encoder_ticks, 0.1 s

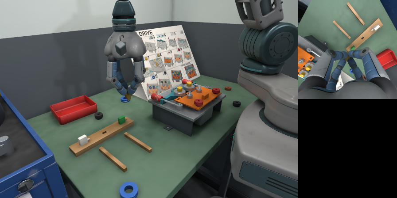R joints 47 -90 21 93 0 65 52, 471 156 149, 1 0 -100, 99 -15 1, 6, tips 0 -12 156, 17 0 157, 0 13 157, -18 0 157. Torso joints 574. Base. Camera 133 524 364, 52 -72 -45, -82 -58 -1
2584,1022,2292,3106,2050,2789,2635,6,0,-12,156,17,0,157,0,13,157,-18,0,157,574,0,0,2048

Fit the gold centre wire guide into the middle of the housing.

2655,981,2200,3195,2048,2798,2608,0,0,-4,151,2,0,149,0,-1,150,-3,0,149,574,0,0,2048
